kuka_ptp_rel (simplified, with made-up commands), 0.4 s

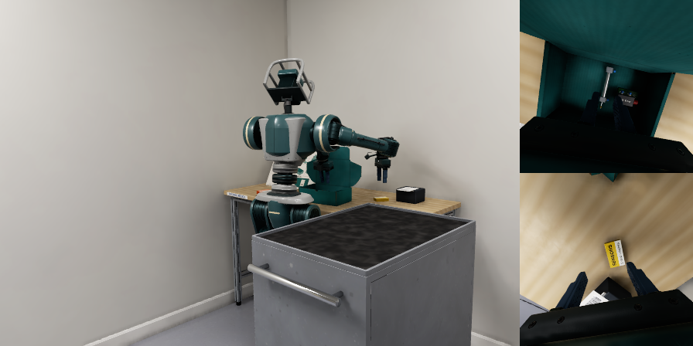R joints 68 43 -69 76 74 -91 -103, 544 -296 129, 0 0 -100, 74 67 0, 70. L joints 76 16 -93 105 -117 86 -95, 410 -5 122, 21 -1 -98, -10 -100 -1, 26. Torso joints 496. Base. Camera -1762 -1129 533, 80 59 -14, 59 -81 -3

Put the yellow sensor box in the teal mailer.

R: PTP_REL {A1 1.51, A2 -3.35, A3 -0.18, A4 -5.22, A5 -0.10, A6 -0.67, A7 -3.88}
L: PTP_REL {A1 -0.01, A2 0.04, A3 0.01, A4 -0.04, A5 0.01, A6 -0.05, A7 -0.07}
